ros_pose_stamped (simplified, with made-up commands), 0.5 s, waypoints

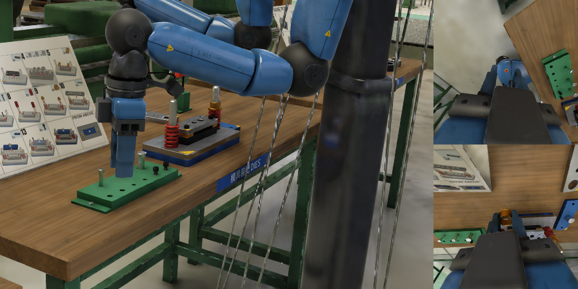R 313 -380 163, 0 0 -100, -70 -72 0, 27. L 475 205 156, 3 0 -100, -6 -100 0, 37. Base. Camera 730 1206 529, -37 -88 -30, -93 37 7
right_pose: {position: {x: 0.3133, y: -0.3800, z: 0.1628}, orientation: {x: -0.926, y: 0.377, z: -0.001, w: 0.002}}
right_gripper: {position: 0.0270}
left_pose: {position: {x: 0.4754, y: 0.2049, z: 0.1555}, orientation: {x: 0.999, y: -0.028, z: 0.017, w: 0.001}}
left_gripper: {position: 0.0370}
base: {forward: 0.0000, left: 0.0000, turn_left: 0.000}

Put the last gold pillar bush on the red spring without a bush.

right_pose: {position: {x: 0.2491, y: -0.2509, z: 0.1986}, orientation: {x: -0.984, y: 0.176, z: -0.008, w: -0.013}}
right_gripper: {position: 0.0002}
left_pose: {position: {x: 0.4751, y: 0.2048, z: 0.1558}, orientation: {x: 0.999, y: -0.028, z: 0.017, w: 0.001}}
base: {forward: -0.0001, left: 0.0000, turn_left: 0.000}
